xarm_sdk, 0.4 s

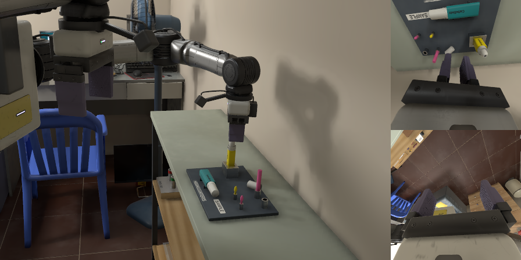R 388 -225 1196, 0 0 -100, 0 -100 0, 94. L 587 253 981, 0 0 -100, -11 99 0, 22. Base. Camera 653 -808 1377, -15 93 -34, 98 18 4
right.set_servo_cartesian([388.4, -225.1, 1196.5, 180.0, 0.0, 0.0])
right.set_gripper_position(850)
left.set_servo_cartesian([587.4, 253.2, 981.1, 179.9, 0.0, -173.5])
left.set_gripper_position(195)
base.move(0.0, 0.0, 0.0)

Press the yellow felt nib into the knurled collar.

right.set_servo_cartesian([388.1, -225.4, 1196.3, 180.0, 0.0, 0.0])
left.set_servo_cartesian([600.4, 184.0, 924.1, 180.3, 0.0, -144.9])
base.move(0.0, 0.1, 0.0)
